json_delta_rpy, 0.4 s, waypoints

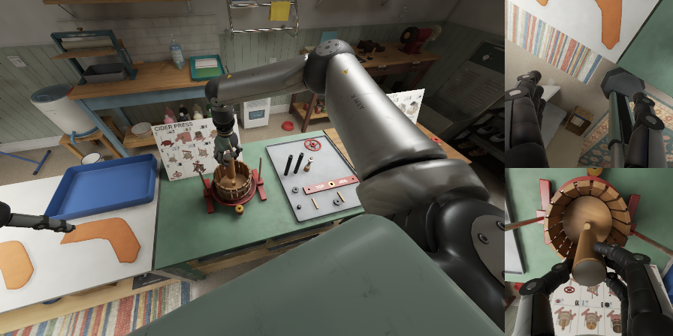R 613 -121 1037, 0 1 -100, -5 100 1, 37, tips 0 -28 144, 23 15 146, 0 28 147, -23 15 146. L 406 387 1218, -6 20 -98, 24 -95 -21, 126, tips 0 76 145, 23 -74 147, 0 -74 147, -23 -74 147. Base. Head -24 52. Camera 139 -14 1594, 55 -26 -79, -41 -91 1

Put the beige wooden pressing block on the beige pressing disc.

{"right": {"position": {"x": -3.9, "y": -0.8, "z": -0.9}, "rotation": {"roll": 0.0, "pitch": 0.1, "yaw": 0.0}, "grip": 0.18, "thumb": {"thumb_x": 0.0, "thumb_y": 25.5, "thumb_z": -9.8}, "index": {"index_x": 0.0, "index_y": -12.7, "index_z": -5.0}, "middle": {"middle_x": 0.0, "middle_y": -16.0, "middle_z": -4.1}, "ring": {"ring_x": 0.0, "ring_y": -12.6, "ring_z": -5.0}}, "left": {"position": {"x": 0.3, "y": -0.1, "z": -0.1}, "rotation": {"roll": 0.0, "pitch": 0.1, "yaw": 0.0}}, "base": {"forward": 0.0, "left": -0.1, "turn_left": 0.0}}
